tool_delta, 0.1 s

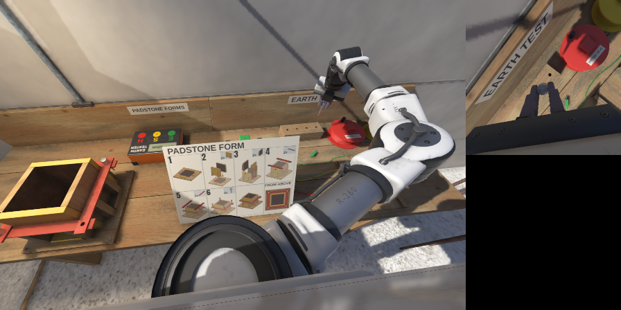R 390 443 606, 20 93 31, 84 0 -54, 19. Base. Camera 646, 0 80 60, 100 0 0

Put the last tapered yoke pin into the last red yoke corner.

R471471445505500488481
